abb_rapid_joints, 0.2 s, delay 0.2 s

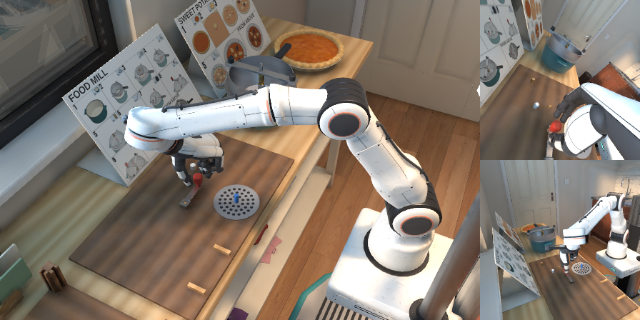R joints -25 29 76 -71 126 90, 595 125 68, 0 0 -100, -32 -95 0, 34, tips 21 38 177, 34 94 178, 9 94 178, -14 57 94, -30 56 85. Torso joints 368. Camera 67 851 999, 34 -63 -70, -88 -47 -1
MoveAbsJ [-24.7,29.2,75.8,-70.9,126.3,89.8], vmax, fine, tool0;
g_MoveTo 34.3;
Set_thumb [21.3,38.3,177.1];
Set_index [33.6,93.8,177.8];
Set_middle [9.0,94.1,177.7];
Set_ring [-14.2,57.2,94.1];
Set_little [-30.1,55.7,84.8];
Set_torso [368.0];

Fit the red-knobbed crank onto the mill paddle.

MoveAbsJ [-24.7,29.4,76.3,-70.1,124.9,91.1], vmax, fine, tool0;
g_MoveTo 20.6;
Set_thumb [21.4,46.3,176.4];
Set_index [33.6,87.8,177.8];
Set_middle [8.9,86.8,177.8];
Set_ring [-14.3,57.1,94.2];
Set_little [-30.1,55.4,84.2];
